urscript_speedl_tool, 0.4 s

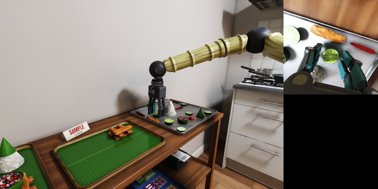R 80 313 797, 0 100 1, -69 -1 73, 58. Camera 1195, 0 26 97, 100 0 0

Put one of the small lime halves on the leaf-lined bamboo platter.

speedl(in_tool([-0.002, -0.001, 0.006, 0.00, 0.00, 0.00]), a=5)
rq_move(124)
